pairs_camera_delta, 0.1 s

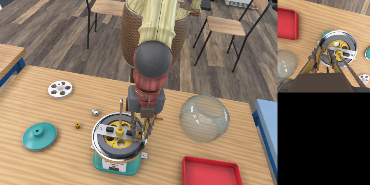R 4 119 625, -9 69 72, -99 0 -13, 24. Base. Camera 1422, 9 -68 -73

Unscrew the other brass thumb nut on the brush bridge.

position x=+0 y=+0 z=+0 rotation rx=-2.8 ry=+20.6 rz=+21.7 | base forward=+0 left=+0 turn_left=+0.0
